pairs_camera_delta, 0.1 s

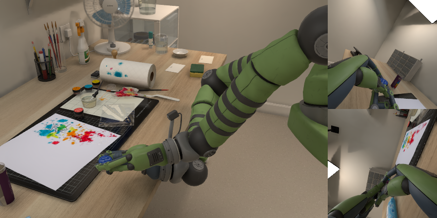R -140 146 815, -66 5 -75, -73 -27 63, 14, tips 14 22 147, 21 65 145, 6 38 71. L -145 130 818, -88 18 45, 40 -22 89, 17, tips 14 -20 148, 12 -66 145, 6 -37 66. Camera 646, 1 -87 -50

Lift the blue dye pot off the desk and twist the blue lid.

R: position x=+0 y=+0 z=+0 rotation rx=+0.0 ry=+0.4 rz=+0.3 grip=-14 thumb thumb_x=+2 thumb_y=+25 thumb_z=-1 index index_x=-3 index_y=-30 index_z=-12 middle middle_x=+1 middle_y=-1 middle_z=-2 | L: position x=+1 y=-1 z=+2 rotation rx=-0.1 ry=+6.5 rz=+4.8 grip=-14 thumb thumb_x=+1 thumb_y=-16 thumb_z=-1 index index_x=+6 index_y=+26 index_z=-10 middle middle_x=+1 middle_y=+1 middle_z=+0
